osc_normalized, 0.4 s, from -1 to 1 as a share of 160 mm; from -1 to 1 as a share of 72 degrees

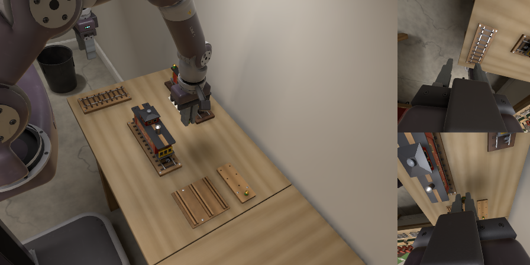R 478 -72 945, 0 -1 -100, 100 -1 0, 11. L 331 325 971, 1 0 -100, 8 -100 0, 51. Base. Camera 128 -558 1563, 42 52 -75, 84 -54 10

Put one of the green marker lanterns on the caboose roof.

[-0.179, 0.505, 0.137, 0.000, 0.000, 0.000, 1.00, 0.000, 0.000, 0.000, 0.000, 0.000, 0.000, -0.08, 0.000, 0.000, 0.000]
